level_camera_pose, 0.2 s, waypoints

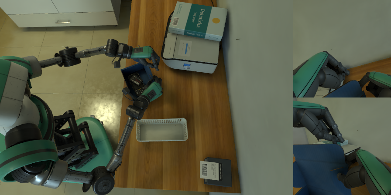R -40 904 482, -3 60 80, 88 -37 31, 1, tips 14 40 123, 23 58 125, 7 54 123, -10 43 56, -22 41 51. L -18 816 503, 52 82 -24, -85 49 -18, 0, tips 16 -51 119, 27 -48 125, 5 -43 119, -10 -42 60, -21 -40 55. Base. Camera 1078, -7 92 39, 100 8 0
R490726371497560580588463531001t500500500i500500500m500500500r500500500l500500500 L496704376552582476415549482000t500500500i500500500m500500500r500500500l500500500 B500500500

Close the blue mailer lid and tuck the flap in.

R490727371496560580588463532000t501526488i498486494m499490495 L495704376552582476415549482000t497510504i502497501m499492504
